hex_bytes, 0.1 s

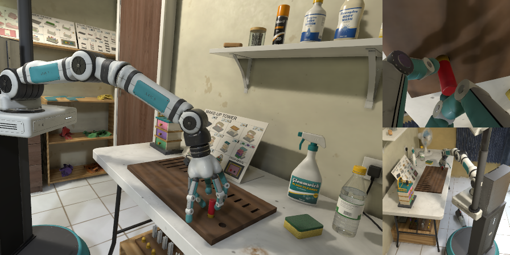R 95 350 610, 30 95 -11, 87 -32 -37, 37, tips 0 -27 146, -20 7 93, 16 22 147, -15 22 147, -97 -31 140. Base. Camera 1153, 2 20 98, 100 -10 0

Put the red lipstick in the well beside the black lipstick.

7FD803807800800800C32800800800800800800800800800800800800800800800800800800
